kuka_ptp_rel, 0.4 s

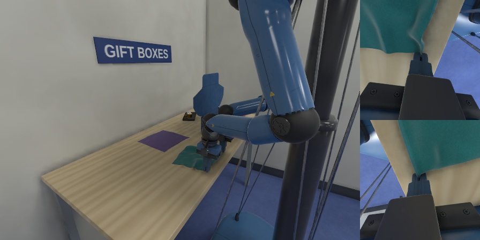R joints -54 -19 105 -8 -89 -37, 233 -59 25, 8 -13 -99, 100 3 7, 3. L joints -28 -32 113 -2 -77 -60, 225 149 25, 7 0 -100, -100 -4 -7, 2. Torso joints 797. Base. Camera -65 743 471, 56 -77 -31, -82 -57 -4

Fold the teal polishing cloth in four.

R: PTP_REL {A1 -0.07, A2 -0.34, A3 0.14, A4 0.00, A5 0.23, A6 0.12}
R: GRIP(17.5)
L: PTP_REL {A1 -0.20, A2 -0.26, A3 0.05, A4 -0.05, A5 0.27, A6 0.24}
L: GRIP(18.4)
